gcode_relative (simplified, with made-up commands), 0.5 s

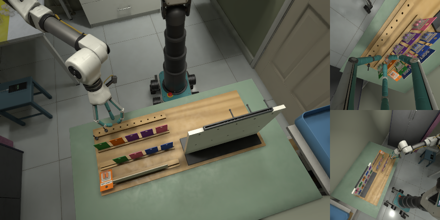R 498 -345 138, 24 6 -97, 93 29 24, 24, tips 0 -18 199, 16 9 199, -16 9 199. Base. Camera 851 -149 889, -44 3 -90, 13 99 -4

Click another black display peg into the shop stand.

G91 G1 X-4.5 Y-46.7 Z-29.9 A-2.4 B9.6 C0.6 S23.4
